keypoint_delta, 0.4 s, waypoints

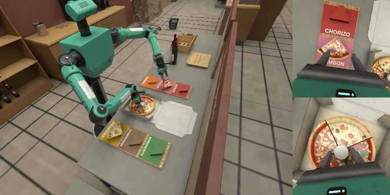R -94 947 855, 34 94 2, 7 0 -100, 64. L 140 846 1094, 31 94 -14, -44 1 -90, 71. Base. Camera 984, -4 71 70, 100 5 0

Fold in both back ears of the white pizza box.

R490474499501500501501500501 L500500500 B500500500
